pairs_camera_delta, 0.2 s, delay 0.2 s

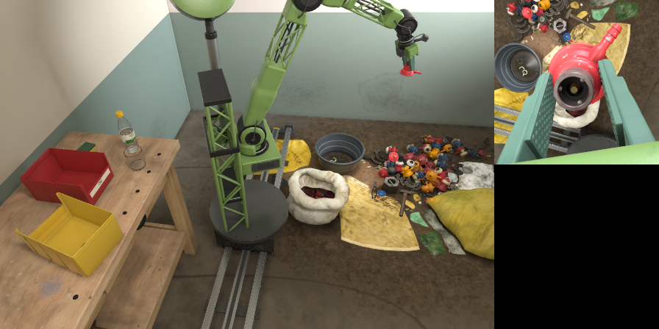R 768 -461 1674, 41 60 69, 27 64 -72, 41. Base. Camera 1948, -8 -73 -68

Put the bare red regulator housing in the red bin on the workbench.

position x=+0 y=+0 z=+0 grip=-12 | base forward=+0 left=+0 turn_left=-7.7
